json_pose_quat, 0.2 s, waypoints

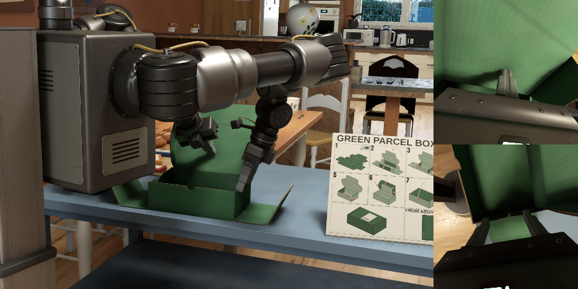R 558 -118 885, -10 32 -94, 96 28 -1, 72. L 626 38 935, 72 -3 -69, 26 -91 31, 0. Base. Camera -697 -875 1314, 81 55 -22, 56 -83 2
{"right": {"position": [0.558, -0.118, 0.885], "rotation": [0.138, -0.592, -0.788, -0.099], "gripper": 0.072}, "left": {"position": [0.626, 0.038, 0.935], "rotation": [0.096, 0.901, 0.184, 0.381], "gripper": 0.000}, "base": [0.000, 0.000, 0.000]}

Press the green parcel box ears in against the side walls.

{"right": {"position": [0.554, -0.119, 0.870], "rotation": [0.138, -0.593, -0.788, -0.090]}, "left": {"position": [0.588, 0.039, 0.933], "rotation": [0.093, 0.903, 0.184, 0.378]}}
